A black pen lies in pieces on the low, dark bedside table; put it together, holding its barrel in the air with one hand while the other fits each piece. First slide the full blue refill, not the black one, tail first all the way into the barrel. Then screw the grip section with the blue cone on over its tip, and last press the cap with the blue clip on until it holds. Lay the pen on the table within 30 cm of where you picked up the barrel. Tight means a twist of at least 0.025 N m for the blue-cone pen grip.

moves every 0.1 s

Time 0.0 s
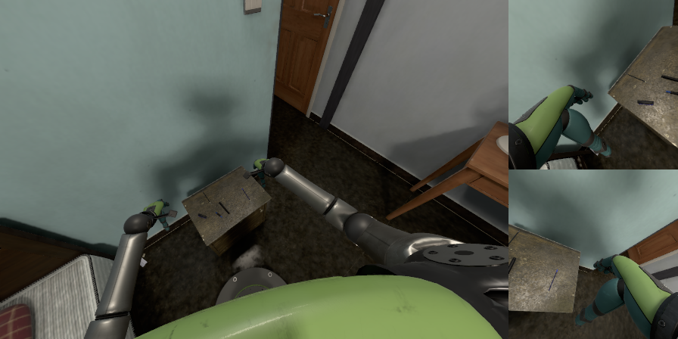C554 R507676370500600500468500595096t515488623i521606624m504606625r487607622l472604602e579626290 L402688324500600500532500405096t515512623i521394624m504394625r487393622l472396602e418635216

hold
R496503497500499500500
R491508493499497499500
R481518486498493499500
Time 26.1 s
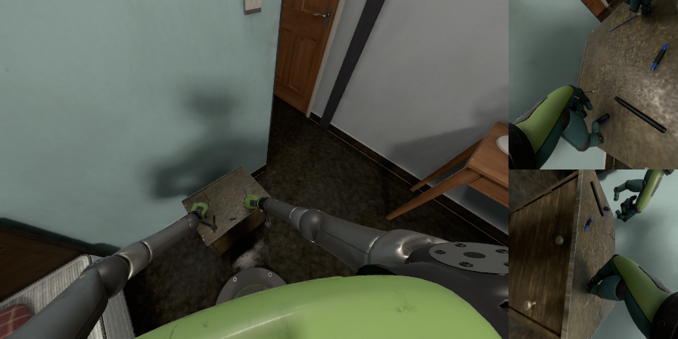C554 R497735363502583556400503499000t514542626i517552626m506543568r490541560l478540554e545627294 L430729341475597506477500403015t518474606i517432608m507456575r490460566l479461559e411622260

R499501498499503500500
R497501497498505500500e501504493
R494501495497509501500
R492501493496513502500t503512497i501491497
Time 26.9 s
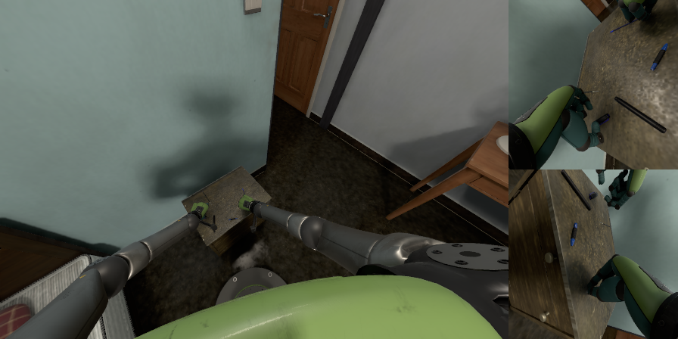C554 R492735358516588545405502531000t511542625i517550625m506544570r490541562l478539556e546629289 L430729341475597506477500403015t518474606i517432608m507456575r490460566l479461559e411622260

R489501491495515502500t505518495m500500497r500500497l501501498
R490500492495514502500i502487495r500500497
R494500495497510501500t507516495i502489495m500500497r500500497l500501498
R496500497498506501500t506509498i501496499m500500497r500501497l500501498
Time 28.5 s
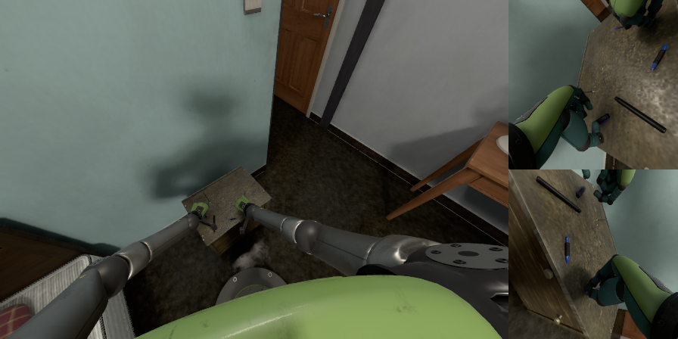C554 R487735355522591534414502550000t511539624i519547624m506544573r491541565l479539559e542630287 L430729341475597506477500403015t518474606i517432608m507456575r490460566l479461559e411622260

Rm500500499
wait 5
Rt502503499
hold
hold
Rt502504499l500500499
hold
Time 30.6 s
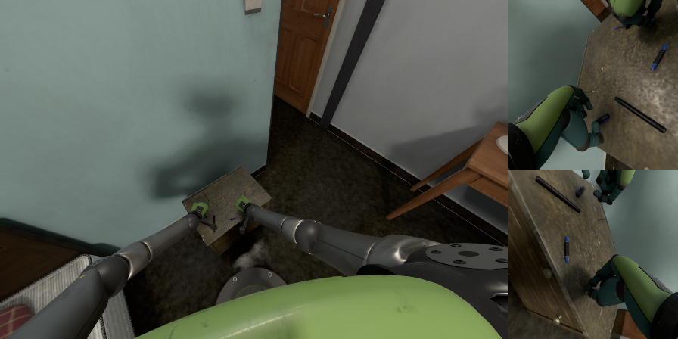C554 R487735355522591534414502550000t511539624i520547625m506544571r490541564l479540558e542630287 L430729341475597506477500403015t518474606i517432608m507456575r490460566l479461559e411622260

R501500500t502502499i500505501
R501498500t502497500i500509502m500500501r500500501l500500501
R501496500500495500500t502492500i499514502m500500502r500500502
R502495500501488500500t502491500i499516501m500500503
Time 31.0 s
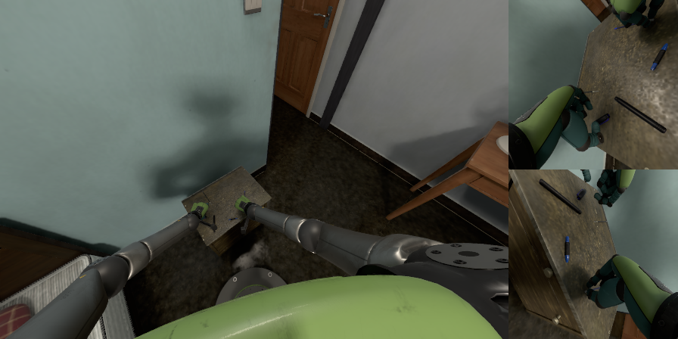C554 R488734355521591535412502548000t512537623i519552626m506544572r490541564l478539558e545630288 L430729341475597506477500403015t518474606i517432608m507456575r490460566l479461559e411622260

R503495500501481501500i499512500r500500502l500500501
R504497499500476501500t501498501i498505499
R505498499500475501500l501500501
R506498500500474501500i498499500
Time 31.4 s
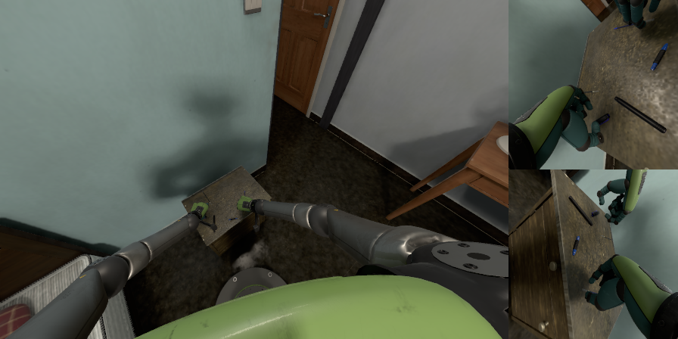C554 R489733354505591541401500512007t513531624i517563626m506544574r490541566l479539559e553625298 L430729341475597506477500403015t518474606i517432608m507456575r490460566l479461559e411622260

R506499500499478501500t501501500
R505499501499484500500t501501500
R502499500499490500500t501501500
R500499500
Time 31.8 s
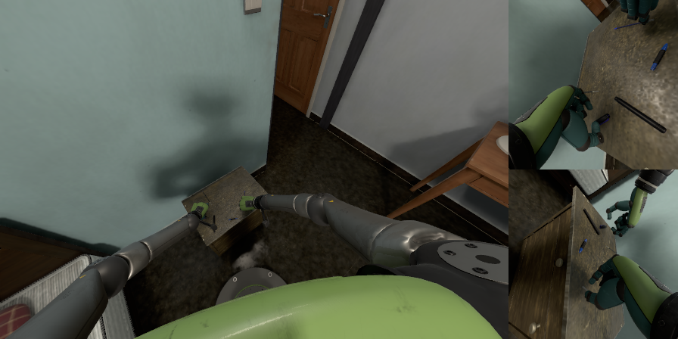C554 R490732355496591540400500491005t514532624i516562626m506544574r490541566l479539559e552621304 L430729341475597506477500403015t518474606i517432608m507456575r490460566l479461559e411622260

R500500500500499500500
hold
Rt500501500
R501501501501501500500
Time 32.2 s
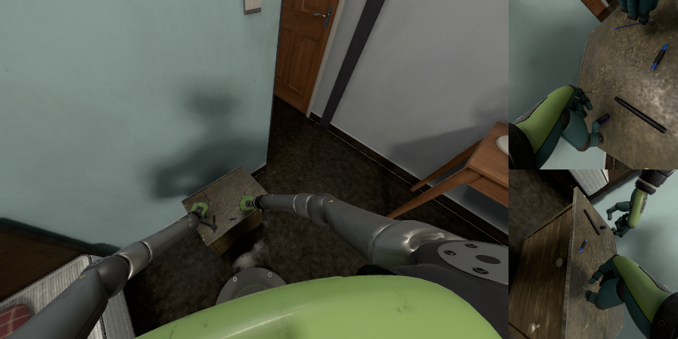C554 R490732355496591541400500491005t514533624i516562626m506544574r490541566l479539559e551620304 L430729341475597506477500403015t518474606i517432608m507456575r490460566l479461559e411622260

R503505503503502500500
R502508503503502500500
R499508502
R498505501
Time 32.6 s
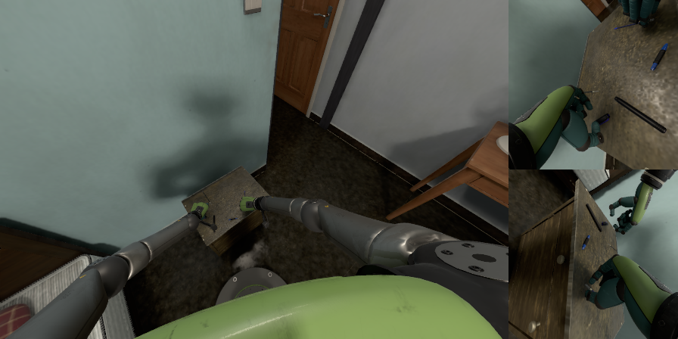C554 R490735356497590543400500493004t515533624i516561626m506544574r490541566l479539559e547623300 L430729341475597506477500403015t518474606i517432608m507456575r490460566l479461559e411622260

R499502500
Ri499500500
hold
Ri499499500
R501501501t501505500i501495500
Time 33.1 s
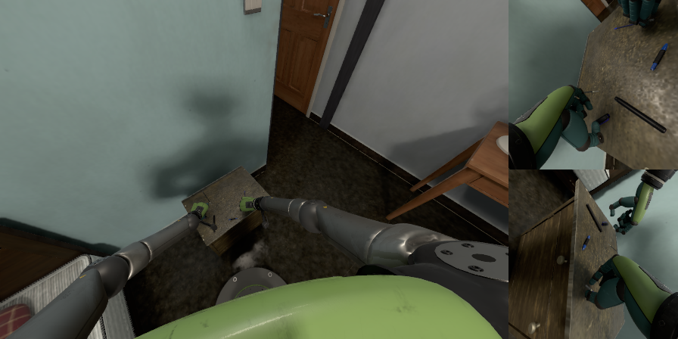C554 R490735356497590543400500493003t515533624i515560626m506544574r490541566l479539559e545623300 L430729341475597506477500403015t518474606i517432608m507456575r490460566l479461559e411622260

hold
Rt500505500i501494500
Rt500505500i501493499
Rt500504500
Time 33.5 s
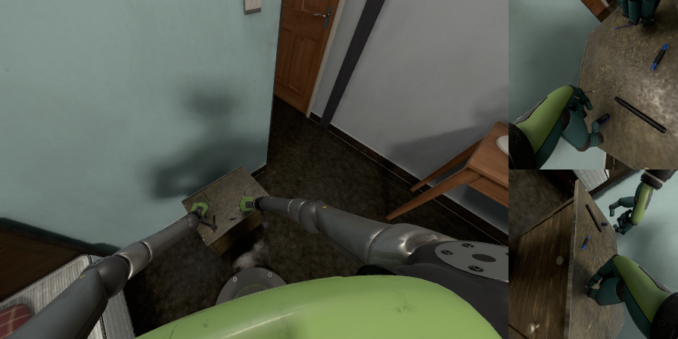C554 R490735356497590544400500493000t515540625i516555626m506544574r490541566l479539559e545623300 L430729341475597506477500403015t518474606i517432608m507456575r490460566l479461559e411622260

hold
Rt500504498i501492498m500500499r500500499l500500499
Rt501507497i502490497m500500497r500500497l500500497
Ri502490497
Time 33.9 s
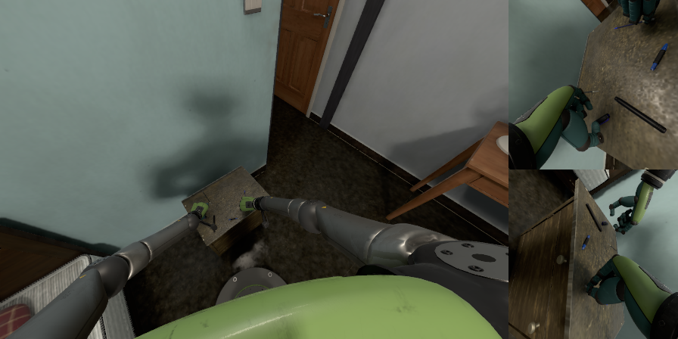C554 R490735356497590544400500493000t515543623i517551626m506544573r490541564l479540558e545623300 L430729341475597506477500403015t518474606i517432608m507456575r490460566l479461559e411622260

Rt500505499i501493498m500500497r500500497
Ri501492497m500500497r500500497l501500498
Rm500500497l501501498
Rt501507498m500500497r500500497l501501498
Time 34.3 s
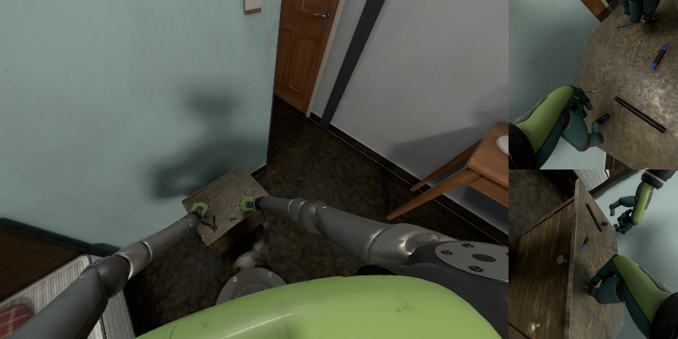C554 R490735356497590544400500493000t514542624i517550625m506544569r490540561l479540555e545623300 L430729341475597506477500403015t518474606i517432608m507456575r490460566l479461559e411622260

Rm500500497r500500497l500500498
Rm500500497r500501497l500500498
R500501500499501500500m500500497l500501498
R499501499498504500500m500501498
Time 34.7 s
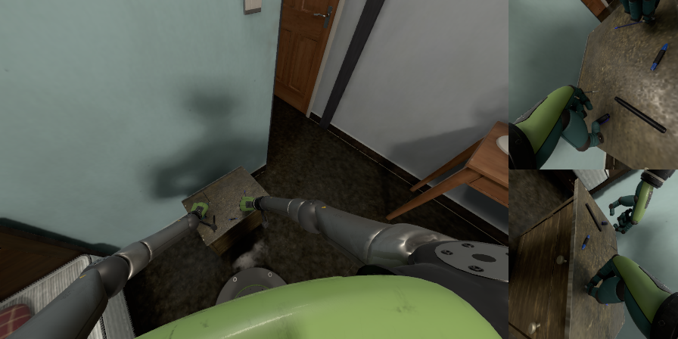C554 R490735356497590543400500493000t514542624i517550625m506544566r490541558l479541553e544623300 L430729341475597506477500403015t518474606i517432608m507456575r490460566l479461559e411622260

R498500498496509500500r500501499
R496500497494513501500r500501499
R495500497492516501500
R495500497491518501500
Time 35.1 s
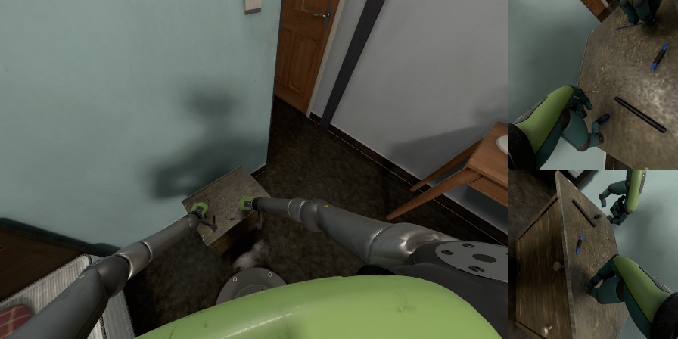C554 R489735355505594533401499515000t513542624i517549625m506545565r490542557l479541552e546623300 L430729341475597506477500403015t518474606i517432608m507456575r490460566l479461559e411622260

R495500498491518502500
R495500497491518502500
R495500497491518503500
R496500497492518503500
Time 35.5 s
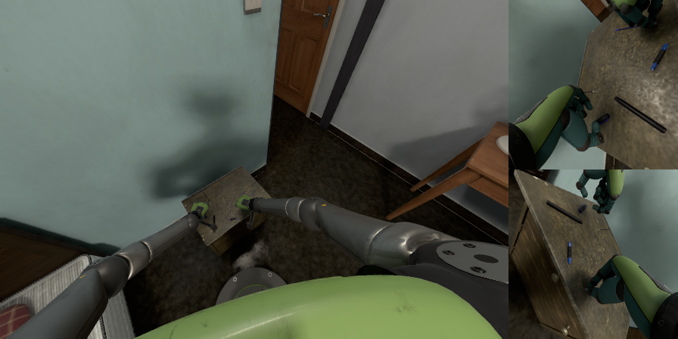C554 R487735353508598520408499539000t512542624i517549625m506545565r490542557l479541552e545622301 L430729341475597506477500403015t518474606i517432608m507456575r490460566l479461559e411622260

R496500497492518504500t504505498i501495498
R495500497492518505500t504506498i501494498
R496500497493517505500t503503499i500497499m500500501r500500501l500500501
R496501497494517505500m500499502r500500502l500499502
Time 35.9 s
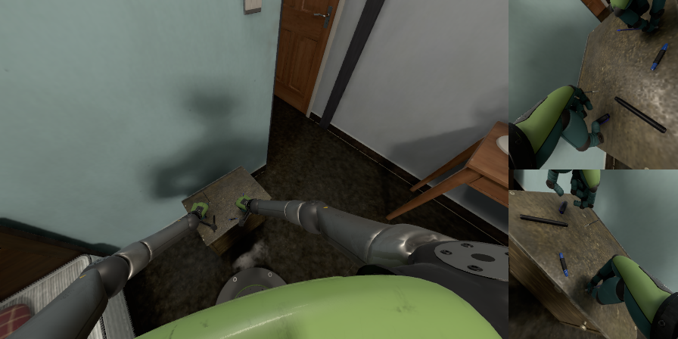C554 R485735351504600505424500565000t512542624i517549625m506545565r490542558l478541553e545623299 L430729341475597506477500403015t518474606i517432608m507456575r490460566l479461559e411622260

R498501498495514504500
R498500498497509503500m500499502
R499500499498505502500r500499501
Rt504504499m500500501
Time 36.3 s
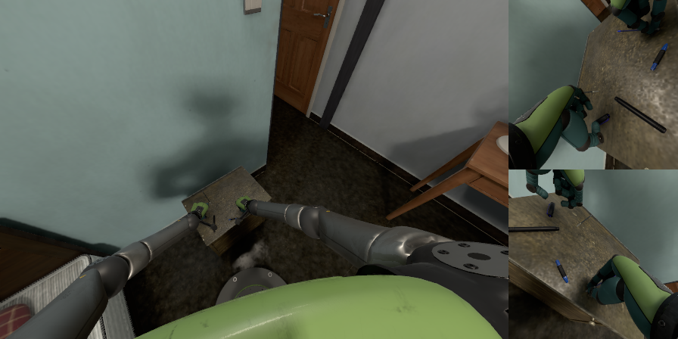C554 R484735350500600500433500574000t511542624i517550625m506544567r490541560l478540554e546625297 L430729341475597506477500403015t518474606i517432608m507456575r490460566l479461559e411622260

Rt504505499i501494498
R500501500m500501499r500501499
Rt504507498i501492497m500501498l500501499
Rr500501498
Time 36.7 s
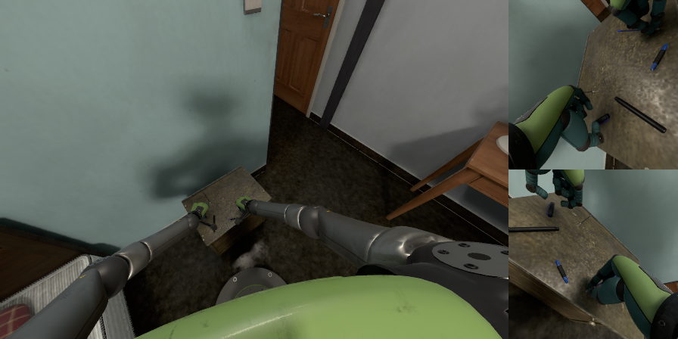C554 R484735350500600501433500574000t511542624i517550625m506544567r490542559l478541554e545625297 L430729341475597506477500403015t518474606i517432608m507456575r490460566l479461559e411622260

Rt504505499i501495498m500500498l500501498
Rt504503499i501497499m500499500r499500500l501500500
Rm500499501l501499501
Rm500500502r500499502
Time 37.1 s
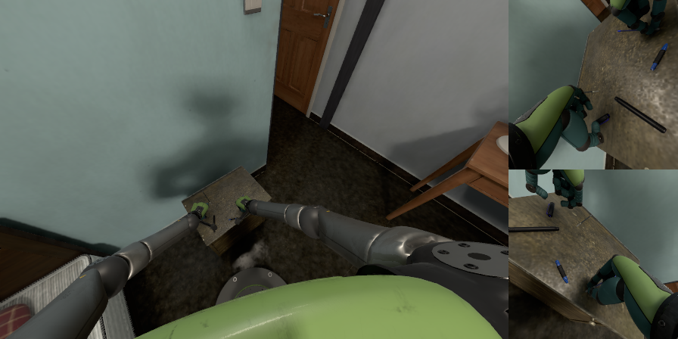C554 R484735350501600501433500574000t512542624i517551625m506544566r490542559l479541553e545625297 L430729341475597506477500403015t518474606i517432608m507456575r490460566l479461559e411622260

Rm500500502l500499501
Rt503502499l500500501
R500500499
R500500497i500497499
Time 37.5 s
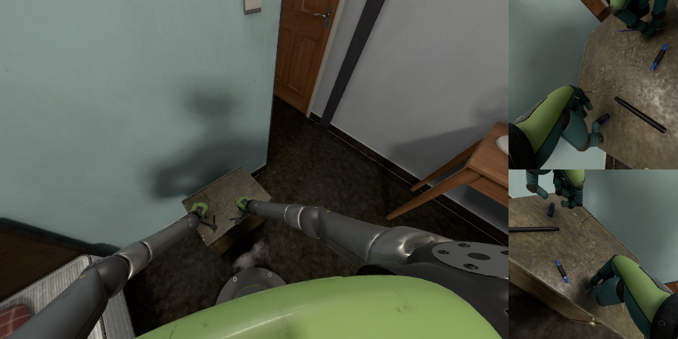C554 R484735350501600501433500574000t512541623i517550625m506544568r490541560l478540554e546625297 L430729341475597506477500403015t518474606i517432608m507456575r490460566l479461559e411622260

R501501495i501497499
R501501492i501498499
R502500490t503503499i501497499
R503500489i500497499
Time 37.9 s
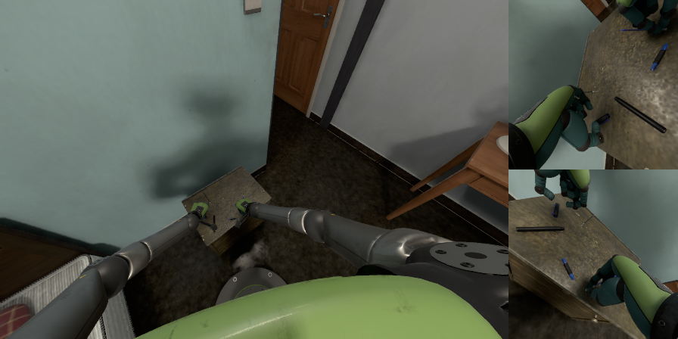C554 R485735346501600501433500574000t513541623i518551625m506544568r490541560l478540555e549627294 L430729341475597506477500403015t518474606i517432608m507456575r490460566l479461559e411622260

R502500490
R501501492
R501501496
Rt503504500i500496499e501499502
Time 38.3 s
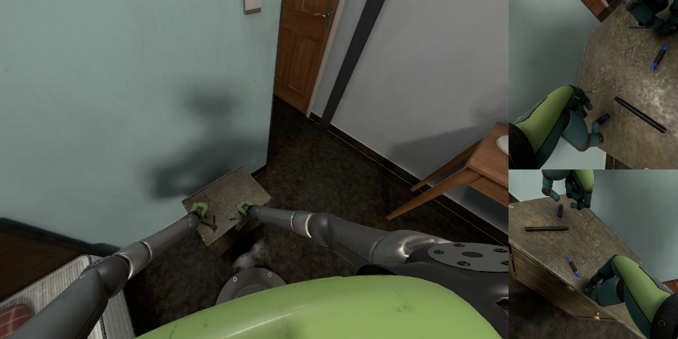C554 R485735343500600501433500574000t513541623i518551625m506544568r490541560l478540555e552628292 L430729341475597506477500403015t518474606i517432608m507456575r490460566l479461559e411622260

R500500499i500495499
R500498500
R500493500
R500485501
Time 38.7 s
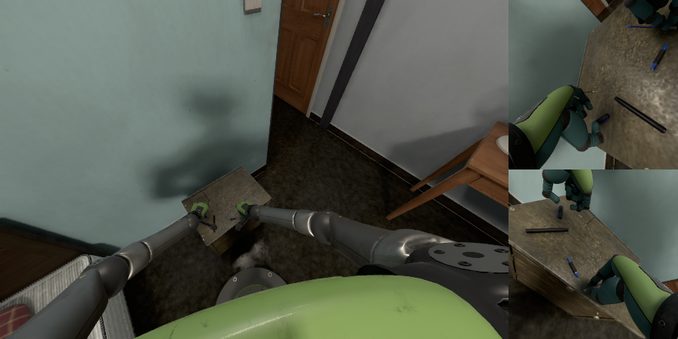C554 R485733343501600501433500574000t513541624i517550625m506544568r490541560l478540555e554628293 L430729341475597506477500403015t518474606i517432608m507456575r490460566l479461559e411622260

R500480501
R500480500t502505499
R500484499t502506498i500494498
R500492500i501493498m500500499
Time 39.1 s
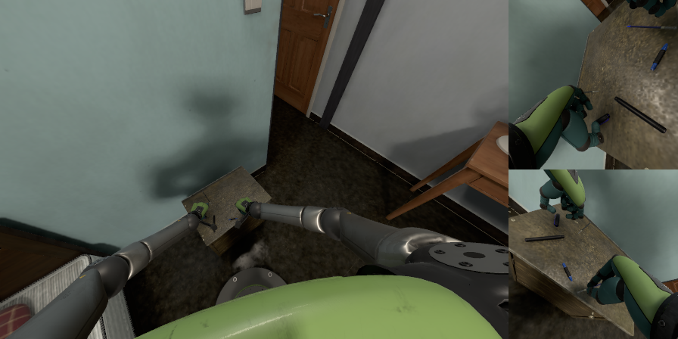C554 R485726343501600501433500574000t513541624i517551626m506544568r490541560l478540555e562626296 L430729341475597506477500403015t518474606i517432608m507456575r490460566l479461559e411622260

Rt503507498r500501499l501500499
Rt503506498i501494498m500501498r500501498l501501498
Rt502504499i500498499m500500501r500500499l501500500
Rt502503499i500499499m500500503r500499502l500499502
Ri500501500m500499504r500499504l500499503
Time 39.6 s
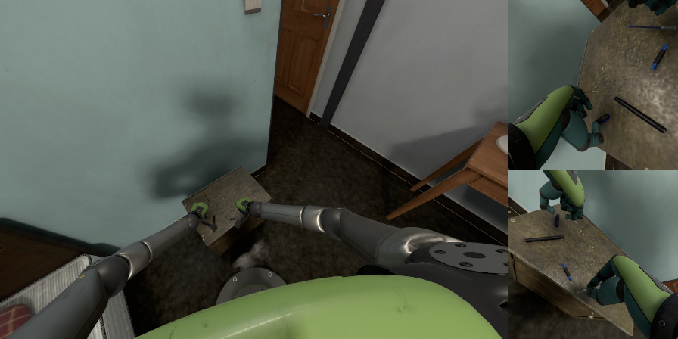C554 R485725343501600501433500574000t513539624i517549625m506544568r490541560l479540555e562626296 L430729341475597506477500403015t518474606i517432608m507456575r490460566l479461559e411622260

Rt502503499m500500504r500499504l500499504
Rm500500503l500500502
Rt501499500i499508502r500500502l500500502
Rt501483503i498521504m500500502
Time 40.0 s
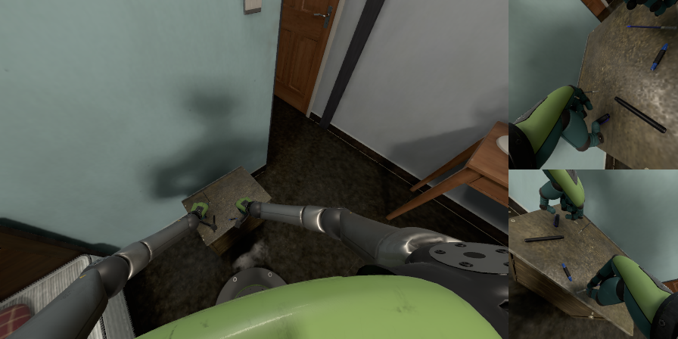C554 R485725343501600501433500574000t513539624i517550625m506544572r490540564l478540558e562626296 L430729341475597506477500403015t518474606i517432608m507456575r490460566l479461559e411622260

Rt500468502i498541502r500500502
Rt502458500i499549498m500500502l501500501
Rt501463496
Rt501476496r500500501
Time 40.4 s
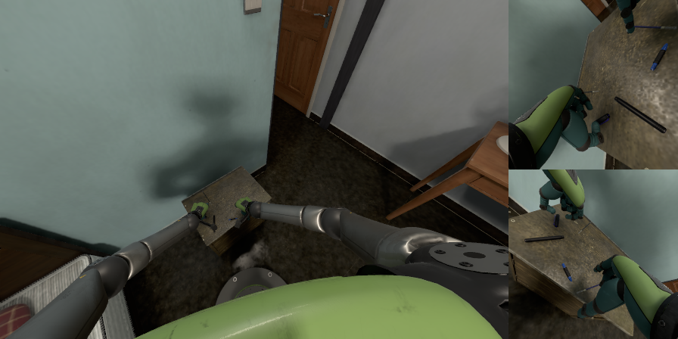C554 R485725343501600501433500574057t514498626i515597626m506544574r490540565l479540559e562626296 L430729341475597506477500403015t518474606i517432608m507456575r490460566l479461559e411622260

Ri500509497
hold
Rl500499501
Rt501500500
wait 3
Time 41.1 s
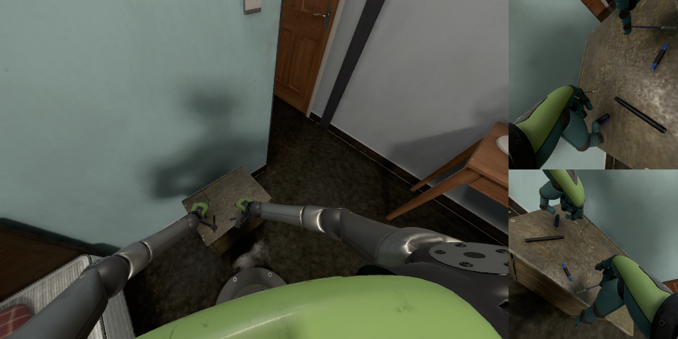C554 R485725343501600501433500574070t515488623i516602625m506544574r490540566l479539560e562626296 L430729341475597506477500403015t518474606i517432608m507456575r490460566l479461559e411622260

Rt500508502i500497501 L499508499
Rt500514502i500491501 L499515497500501500500
Rt500515500i500488500 L499517498
Rt500512496i500490498 L497516500
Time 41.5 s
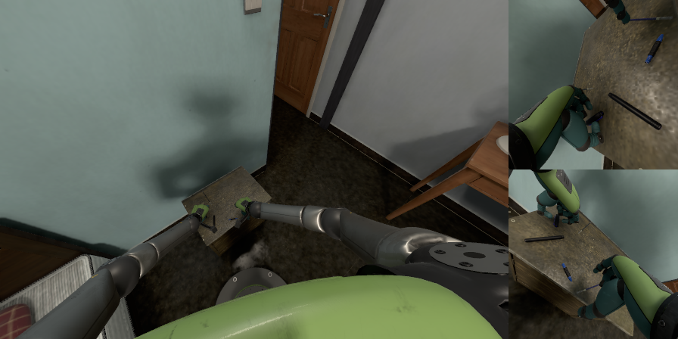C554 R485725343501600501433500574050t515502624i516591626m506544574r490540566l479539560e562626296 L429735341475597506476500403015t518474606i517432608m507456575r490460566l479461559e417624261

Rt500509490i500491490 L496513503
Rt500512483i500489483 L496510504
Rt501510486i501490484 L496506505
Rt501512491i501490491 L497505502
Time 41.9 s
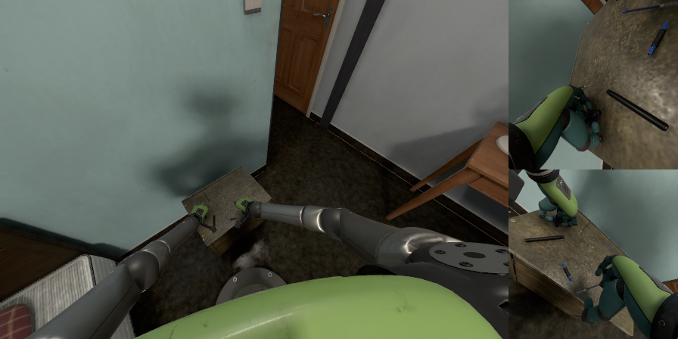C554 R485725343501600501433500574031t516515609i516578610m506544574r490540566l479539560e562626296 L427739342475597506476500403015t518474606i517432608m507456575r490460566l479461559e427626264

Rt501511497i501490498 L499503500
Rt501511499i501489500
Rt501509500
Ri501495500
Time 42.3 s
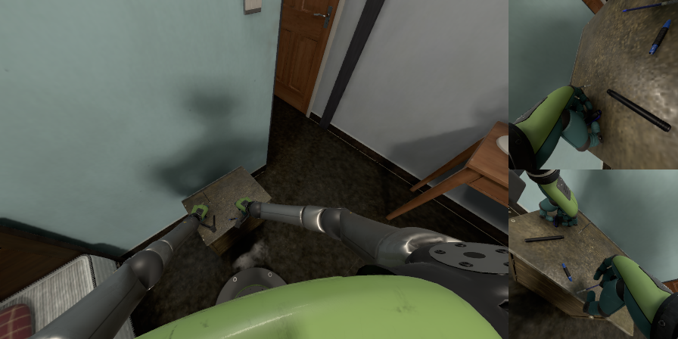C554 R485725343501600501433500574013t517527607i517567608m506544574r490540566l479539560e562626296 L427739343475597507477501403015t518474606i517432607m507456575r490460566l479461559e430626264

Ri500496500 Lt499501500
Rt499495499i500498499 Lt500496500i500503501
Rt500497498i501495498m500500498r500500498l500501498 L501502498t500495500i500504501
Rt500500499i500499500m500500501r499500500l500501500
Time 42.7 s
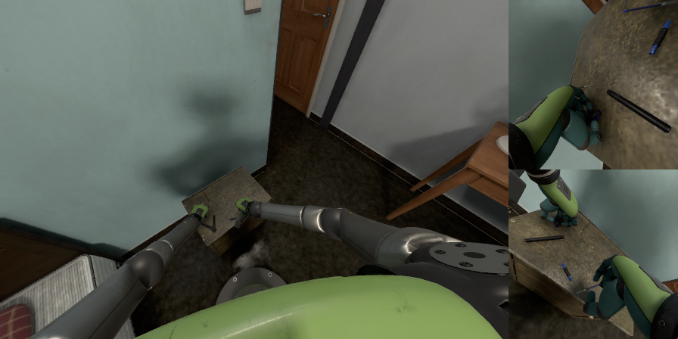C554 R485725343501600501433500574012t517527606i518563607m506544574r490540566l479539560e562626296 L427739343475597507477501403011t517471606i517434607m507456575r490460566l479461559e430626264

Rt500503501m500500501 L500503497i500504501
Rt500504501r500500501l500500501 L500503497i500504501
Rt500501500i500499499m500500499 Lt500499500i500504501
Rt500499500i500501500m499500500 Lt500498500i500504501
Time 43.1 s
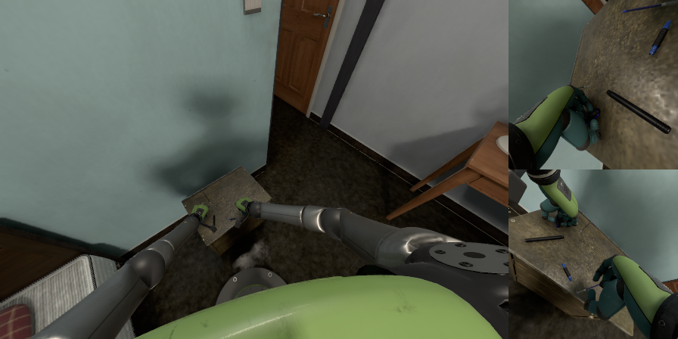C554 R485725343501600501433500574008t517530606i518562607m506543574r490540566l478539560e562626296 L427739343475597507477501403007t517469606i518438607m507456575r490460566l479461559e431626265

Rt500501500m499500500 Lt500497500i500504501
Ri500501500m500500501 Lt500497500i500504501
Li500504501
Lt501499499i500501500m500500499r500500499
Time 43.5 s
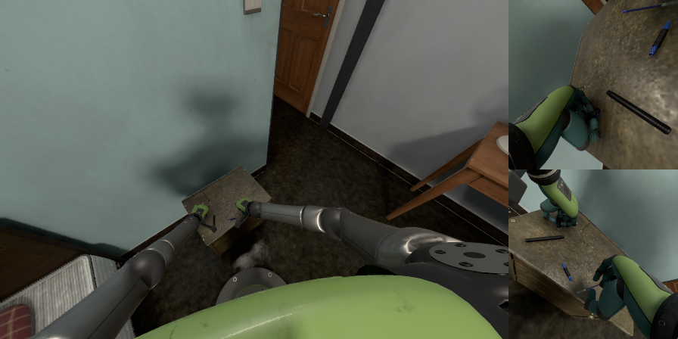C554 R485725343501600501433500574007t517531606i518563607m506543575r490540566l478539560e562626296 L427739343475597507477501403004t517467606i518440607m507456575r490460566l479461559e431626265

Lt501496498i501504498m500500497r500500497l500499498
Lt501493497i501507497l501500497
L499502497t501491496i501509496m500500497r500500497l501499497
L499500498t502489495i502511495m500500497r500500497l501499497
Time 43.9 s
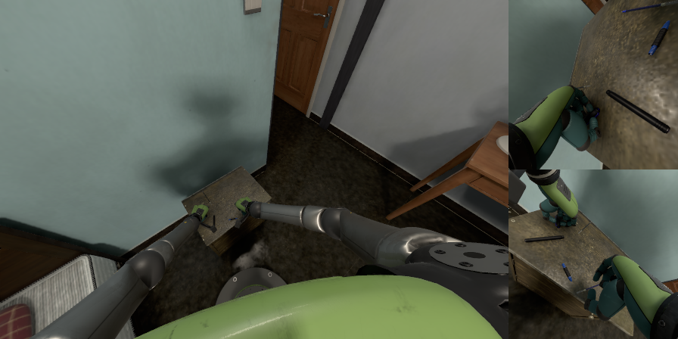C554 R485725343500600501433500574007t517531606i518563607m506543575r490540566l478539560e562626296 L427739343475597507477501403002t517465605i518440606m507456571r490460563l479460556e431626265

L499498499m500500497r500500497
L499493501t501489495i502513494m500500497r500500497l500500498
L500489501t500491497i502511495m500500497r500500497l500500498
L500485499t500496499i502507497m500500497l500500498
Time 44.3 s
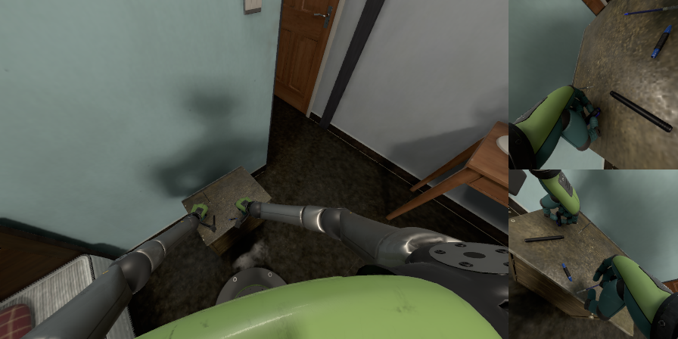C554 R485725343501600501433500574007t517531606i518563607m506543575r490540566l478539560e562626296 L427736343475597506477500403001t518465605i518441608m507456567r490460559l479460554e423625263

L500484498t500497499i501506497m500500497r500499497l500499498e469490498
L500491498t500496498m500500497l500499498e482492500
L500497500m500500497e495498501
Lm500499498r499499499l500499499
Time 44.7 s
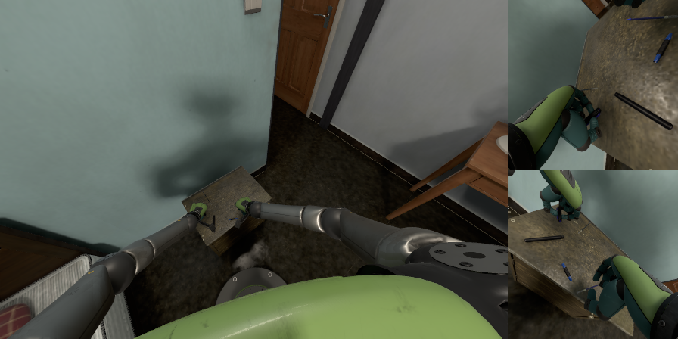C554 R485725343501600501433500574007t517531606i518563607m506543575r490540566l478539560e562626296 L427732342475597506477500403002t518466606i518441608m507456564r491459557l478459551e414622262

hold
R500501500501499499500
R500503501502494498500 Lr500498499
R500507503504488497500
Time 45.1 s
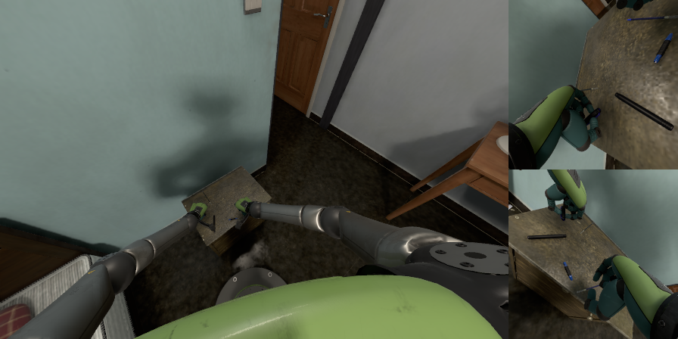C554 R485726343502600502430500571007t517531606i518563607m506543575r490540566l478539560e562626296 L427732342475597506477500403003t518466606i518441608m507455563r490458556l478458551e415622262

R501511505506482496500
R502513505506479495500
R502510505506482496500
R501507504504487497500
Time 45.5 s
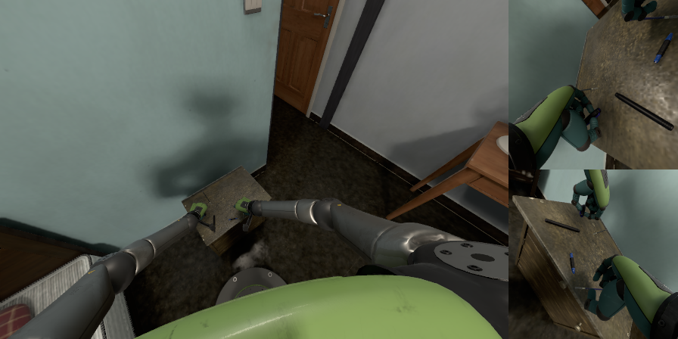C554 R486731346507599513412500547007t517531606i518563607m506543575r490540566l478539560e556623301 L427732342475597506477500403003t518466606i518441608m507455563r490457556l478458551e415622262

hold
hold
R500500499500500500500
R500500500
R500502499
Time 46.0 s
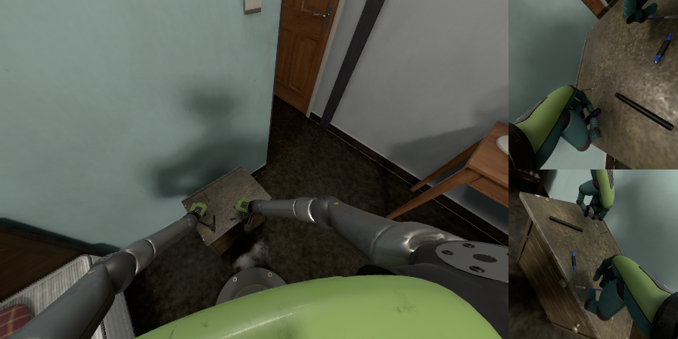C554 R486732347507599514410500544007t517531606i518563607m506543575r490540566l478539560e555622302 L427732342475597506477500403003t518466606i518441608m507455563r490457556l478458551e415622262

R501505496498500501500 Lt500496499i501506496
R502509493497500502500
R502512496497501502500
R500513498497501501500
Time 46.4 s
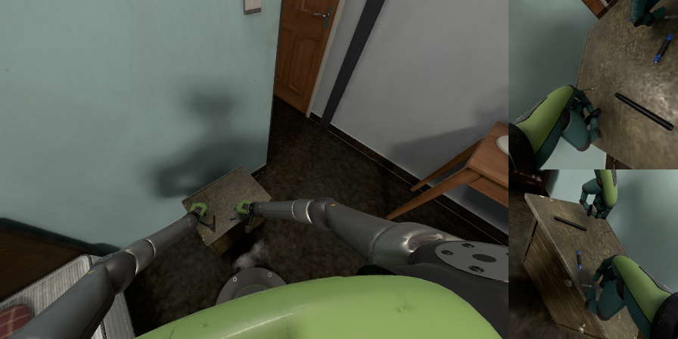C554 R487735344505599510411500545007t517531606i518563607m506543575r490540566l478539560e552623301 L427732342475597506477500403003t518466606i518441607m507455563r490457556l478458551e415622262

R499511502
R499508505
R499506505
R499503504
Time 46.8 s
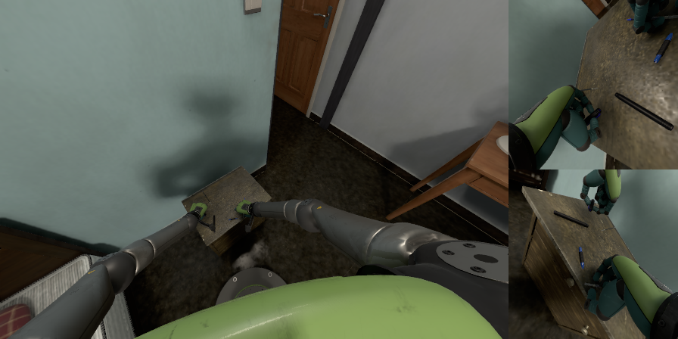C554 R486739346505599509411500545007t517531606i518563607m506543575r490540566l478539560e542623300 L427732342475597506477500403003t518466606i518441607m507455563r490457556l478458551e415622262

R500501502
hold
hold
R501505500
